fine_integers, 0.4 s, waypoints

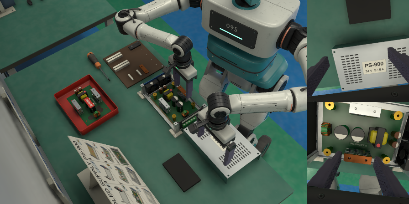R 330 -92 77, 0 0 -100, -26 -97 0, 70. L 519 191 168, 0 0 -100, -25 -97 0, 128. Base. Camera 1035 475 1267, -40 -43 -81, -65 75 -8
32973,-9204,7735,31143,-4089,10,6972,51875,19133,16761,-31160,3949,48,12761,0,0,0

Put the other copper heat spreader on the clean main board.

32614,-12794,10365,31142,-4092,13,7372,51873,19133,16763,-31159,3949,45,12761,3,0,0
